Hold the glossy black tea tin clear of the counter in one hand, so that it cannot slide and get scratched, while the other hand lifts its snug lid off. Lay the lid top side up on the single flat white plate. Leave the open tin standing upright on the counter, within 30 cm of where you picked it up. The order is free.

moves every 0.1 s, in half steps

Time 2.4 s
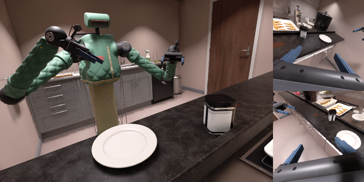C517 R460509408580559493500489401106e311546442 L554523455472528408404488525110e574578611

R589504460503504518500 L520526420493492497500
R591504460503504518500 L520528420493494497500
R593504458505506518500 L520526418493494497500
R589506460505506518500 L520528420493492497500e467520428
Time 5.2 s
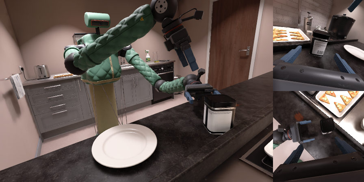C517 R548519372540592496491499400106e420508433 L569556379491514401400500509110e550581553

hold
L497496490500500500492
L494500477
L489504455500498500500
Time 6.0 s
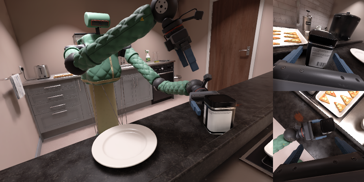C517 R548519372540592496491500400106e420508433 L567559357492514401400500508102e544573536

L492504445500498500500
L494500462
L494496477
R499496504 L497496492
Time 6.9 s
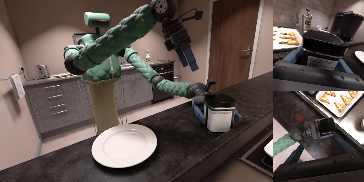C517 R548519372540592496491500400106e420508433 L566561349493514401400500508096e540566527

R496496501 L497494505500500500460
L497494505500500500460
L497494505500500500490
L497494505500500500490
L497494505500500500490
hold
L497490505
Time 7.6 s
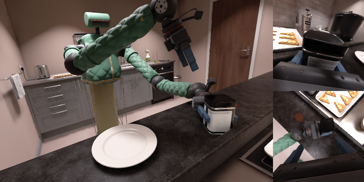C517 R548519372540592496491500400106e420508433 L566561349492514401400500508074e540566527

L497480505
L495462509
L490446516e499490490
L480444531e501506506
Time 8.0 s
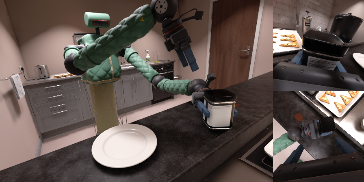C517 R548519372540592496491500400106e420508433 L565555350493514401400500508074e541566527

L468454553e504526526
L463466564
R499496504 L461478561
L467486549
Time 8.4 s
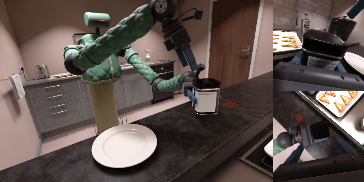C517 R548519372540592496491499400106e419508433 L559547362493514401400500507074e542575537

L476490532
L484492517
hold
R496496501
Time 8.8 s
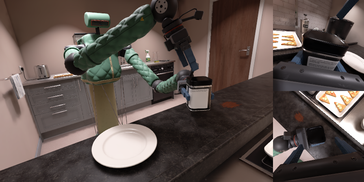C517 R548519372540592496491500400106e420508433 L556547367493514401400500507074e542578540

hold
hold
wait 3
R498496502 L494494501
hold
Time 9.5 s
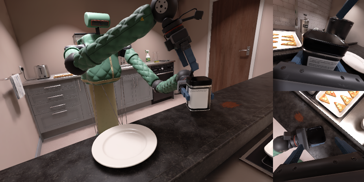C517 R548519372540592496491500400106e420508433 L556547366492514401400500508074e542578540

R496496503
L496496503
R498498502
R505506503
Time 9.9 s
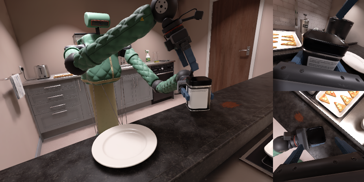C517 R548519372540592496491500400106e420508433 L556547366492514401400500508074e542578540

R513516504
R521528507502498500500
R527538508e548498523
R523538507
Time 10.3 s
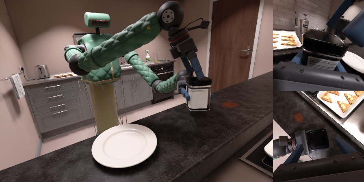C517 R554527373540592498492501400106e424509435 L556547366492514401400500508074e542578540

R512528502
R504526501
R503520504
hold
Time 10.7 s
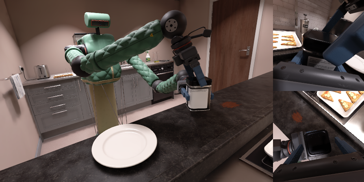C517 R556533373540592497492500400106e426512436 L556547366492514401400500508074e542578540

R498498502
hold
hold
R498496502500500500460
R498496502500500500460
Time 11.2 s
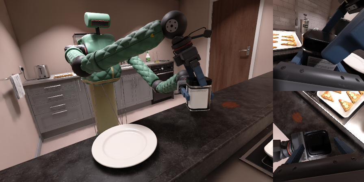C517 R556533373540592497492500400100e426512437 L556547367492514401400500508074e542578540

R496496503500500500460
R496496501500500500460
R496496501500500500490
R496496503500500500490
R496496503500500500490
R496490503
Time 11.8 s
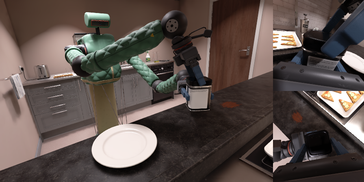C517 R556533373540592497492501400081e426512437 L556547366492514401400500508074e542578540

R496480501
R496474503
R496466503
R494458503
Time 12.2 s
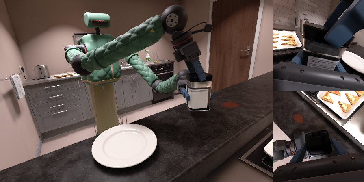C517 R556529373540592497492500400081e427510437 L556547366492514401400500508074e542578540

R494462503
R496468503
R496472501
R496480501
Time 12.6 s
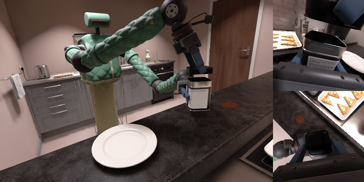C517 R556522373540592497492501400081e428506437 L556547367492514401400500508074e542578540

hold
hold
hold
R485496496500502498500
R468494491500504498500
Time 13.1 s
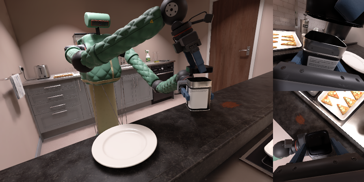C517 R556522373540592497492501400081e427506436 L556547366492514401400500508074e542578540

R444494478500508500500e474502488
R423494471500512500500e456508478
R408500463500516500500e444522478
R403512460502518500500e440528481 L494496501
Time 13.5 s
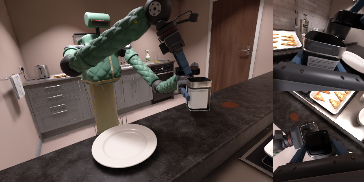C517 R540522367539592493483500402081e413510430 L556547367492514401400500508074e542578540

R405522460502520500500e439528483 L496504501
R409530461500522500500 L498516500
R416540466500522500500e466564501 L498524502
R425544471500522500500e502604524 L498524502
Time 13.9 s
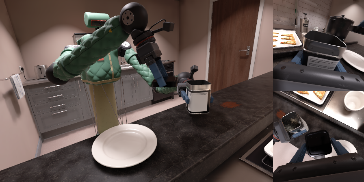C517 R520528358539591487467501406081e397520427 L555550366492514401400500508074e542579541

R429552470500522500500e520616537 L501528504
R427558469500522502500e520604539 L501530504
R423562469500522502500e512588537 L498526502
R421564469500520502500e503578534 L496520503
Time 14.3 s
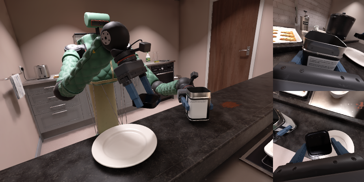C517 R504541350536591482452501412081e396545434 L556557366492514401400500508074e541581542

R423564469498518502500e499566531 L496514503
R427568471498516502500e485552522 L498512502
R442574476500512500500 L498504502
R459576486e491538520
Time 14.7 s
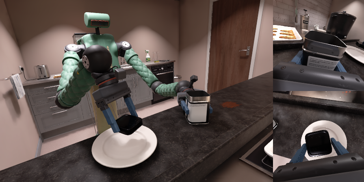C517 R488557343533592477442501419081e390558440 L555560366493513401400500508074e541582543

R479564493e516536524
R492548499e523526521
R498530502e522512515 L501498504
R498518502e522506511
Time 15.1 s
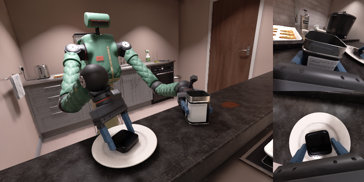C517 R485568342533592477441501419081e391566444 L555560366493513401400500508074e541582543

R500510502e521502507
hold
R500502502 L498498502
hold
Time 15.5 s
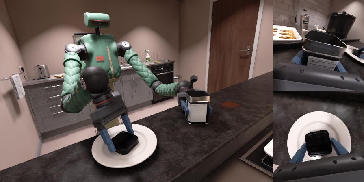C517 R485570342533592477441500419081e392567445 L555560366492513401400500508074e541582543

R500502502500502500510 L498498502502500500528
hold
hold
hold
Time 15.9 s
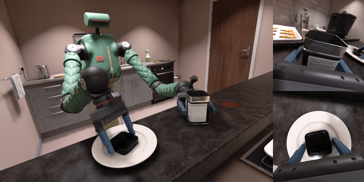C517 R485570342532592476441500419091e392567446 L555561366492514401400500508102e541582543

hold
R499492504 L499494508
R495482509 L498494516
R488458514 L501492534
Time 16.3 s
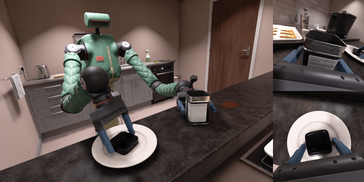C517 R484570342532592476441500419091e392568446 L556561367492514401400500508102e541583544

R479436519 L502488552
R466422527 L504486570
R454412533e482484487 L505482584
R452418533e480484485 L505474588
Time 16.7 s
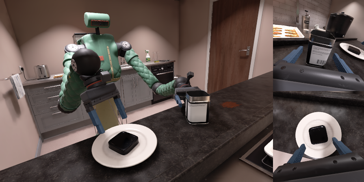C517 R477553348533591476441500420091e388567444 L557558382493514401400500507102e544589556

R458430531e484486488 L505462584
R469452523 L502462570
R480468515 L502462556
R489484508 L502472538
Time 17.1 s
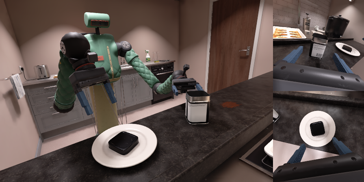C517 R470542353533591476441500419091e384565442 L558551398493514401400500507102e548592568

L502480524
R498496502 L500488514
hold
hold
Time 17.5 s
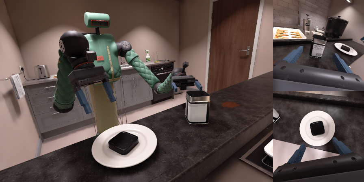C517 R469542353533592476441500419091e384565442 L558549401492514401400500508102e549592570

hold
L498496502
L500496502
R501496504 L503496504
hold
R500496502
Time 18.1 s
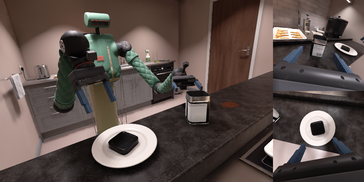C517 R470542353533592476441500419091e384565442 L558548401492514401400500508102e549592570

hold
hold
hold
hold
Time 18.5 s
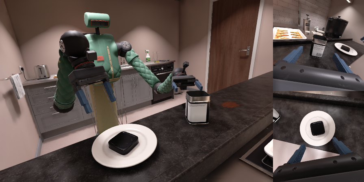C517 R470542353533592476441500419091e384565442 L558548401492514401400500508102e549592570

hold
hold
hold
hold
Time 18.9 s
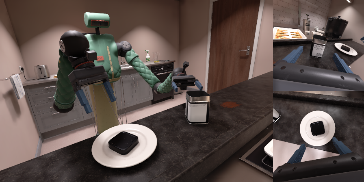C517 R470542353533592476441500419091e384565442 L558548401492514401400500508102e549592570

done
